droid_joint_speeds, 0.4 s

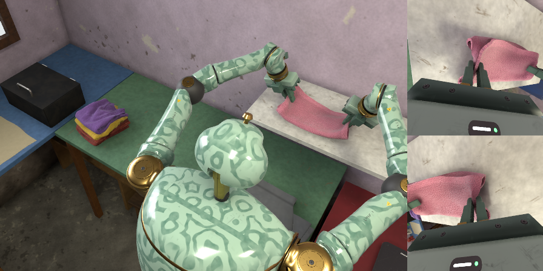R joints 106 26 -83 61 -109 96 4, 647 -127 416, 28 34 -90, 11 -94 -32, 8. L joints 112 17 -93 57 -99 88 11, 649 91 418, 28 -35 -89, -9 -94 34, 9. Torso joints 382. Base. Camera -379 -237 1296, 57 40 -72, 57 -82 0

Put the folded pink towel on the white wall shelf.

[-0.03, -0.06, 0.00, -0.15, 0.03, 0.01, -0.10, 0.95, -0.04, -0.04, 0.00, -0.12, 0.03, 0.02, -0.10, 0.95, 0.000, 0.000, 0.000, 0.000]
